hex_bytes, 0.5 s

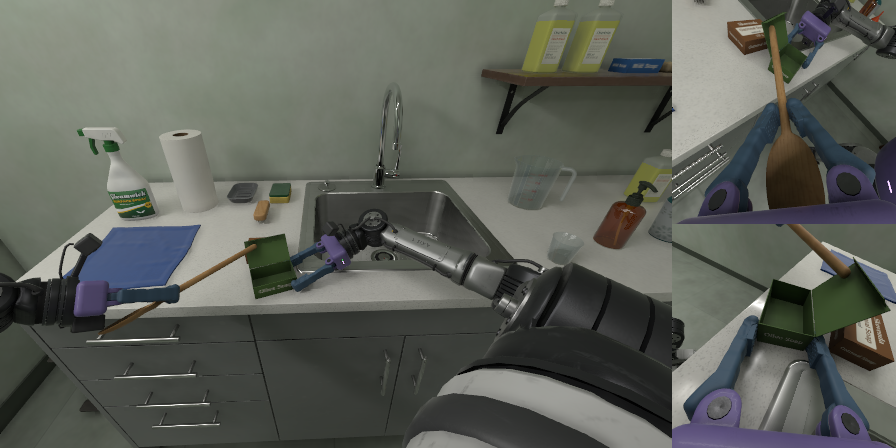R -92 441 481, -87 35 -34, -36 0 93, 60. L -290 371 350, 71 47 53, 70 -56 -45, 9. Camera 1369, 0 54 84, 100 0 0

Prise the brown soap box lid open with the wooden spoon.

8008018018138008003DD79C8337A182F7FA7E9FFF
